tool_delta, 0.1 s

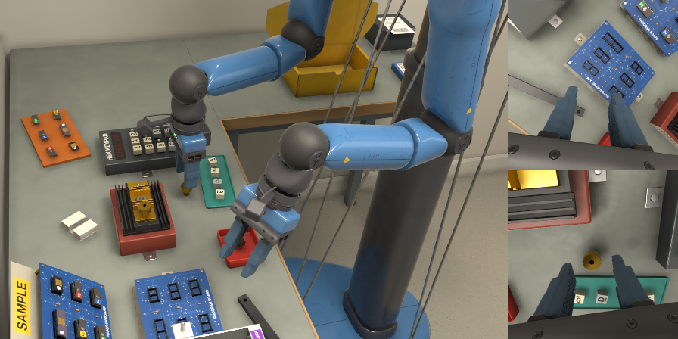R -81 839 1028, -1 100 0, -39 -1 92, 47. L 32 745 699, -38 90 -22, -74 -15 65, 40. Base. Camera 895, 5 62 78, 100 -8 0

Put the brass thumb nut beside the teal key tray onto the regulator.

R501499501501500499500 L500498501500500500500 B500500500
